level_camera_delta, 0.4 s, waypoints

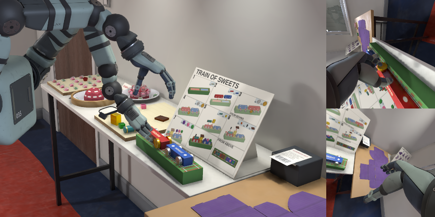R -24 357 1163, 0 100 0, 99 0 -13, 81, tips 13 -10 103, 18 89 104, 3 90 105, -11 90 102. L -53 604 1447, 50 80 34, -44 -11 89, 28, tips 13 -11 105, 12 -67 105, 6 -37 62, -8 -34 55. Base. Camera 685, 0 33 95, 100 -1 0

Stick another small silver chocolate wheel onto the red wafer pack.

R499499501500500500500 L424461639474496544496t500498500i501502500m500500501r500500500 B500500500
